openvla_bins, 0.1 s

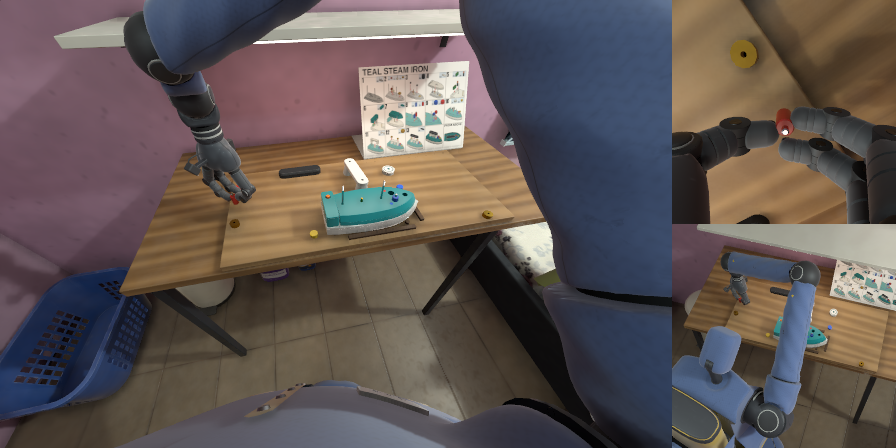R -284 -75 637, 0 67 74, -89 -34 30, 4, tips 0 -16 158, 15 15 161, -15 6 158. Base. Head 3 48. Camera 478, 0 -67 -75

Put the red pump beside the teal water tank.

131 121 120 128 128 128 0 128 128 128 128 128 128 128 128 128 128 128 128 128 128
